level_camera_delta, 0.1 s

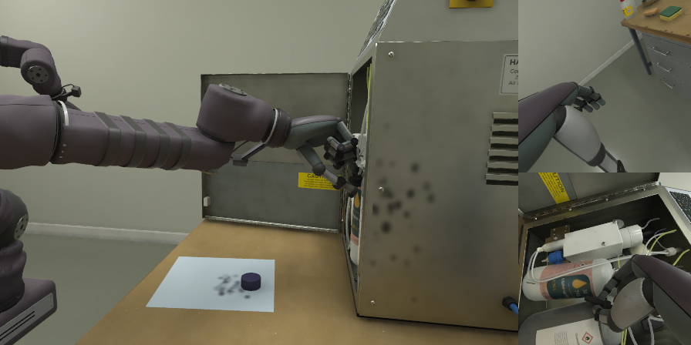R 163 124 619, 69 68 -25, 63 -39 66, 0, tips 15 31 139, 15 53 140, 7 36 70, -9 34 61, -23 34 55. L -537 130 1091, 0 100 0, -16 0 -99, 114, tips 15 24 137, 21 -109 141, 4 -109 141, -13 -110 136, -28 -111 118. Camera 309, 0 17 99, 100 -2 0

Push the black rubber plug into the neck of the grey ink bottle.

R486490498503500503500t500504499i500496499m500500499r500501500l500500500 L500500500500500500500
